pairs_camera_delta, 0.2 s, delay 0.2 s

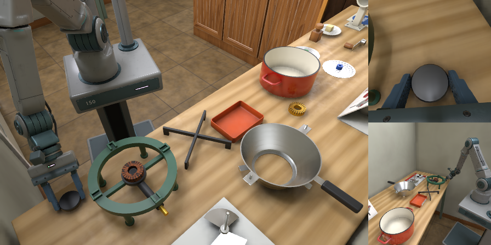R -309 208 695, 33 93 16, -89 36 -29, 57. Camera 657, -4 -68 -73

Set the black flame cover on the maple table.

position x=+0 y=+1 z=+3 rotation rx=+0.2 ry=+0.0 rz=+0.1 grip=+19
